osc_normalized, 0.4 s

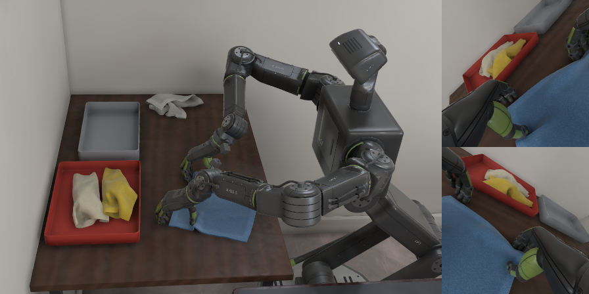R 484 -60 816, 1 10 -100, 98 -21 -1, 32, tips 16 27 123, 21 73 125, 4 77 124, -13 74 122, -27 76 109. L 556 128 816, -6 -10 -99, -91 41 1, 63, tips 15 -5 124, 21 -84 125, 4 -81 125, -13 -84 122, -28 -86 110. Base. Camera 633 1393 1935, -12 -82 -56, -99 11 6

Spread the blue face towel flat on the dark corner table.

[-0.003, 0.001, -0.003, 0.000, 0.000, 0.000, 0.05, -0.006, -0.075, 0.009, 0.000, 0.051, 0.002, 0.000, 0.039, 0.006, 0.000, 0.051, 0.000, 0.000, 0.042, 0.000, -0.005, 0.001, 0.003, 0.000, 0.000, 0.000, 0.18, 0.008, -0.160, -0.007, 0.000, 0.070, 0.000, 0.000, 0.062, -0.006, 0.000, 0.045, 0.000, -0.001, 0.042, 0.000, 0.000, 0.000, 0.000]
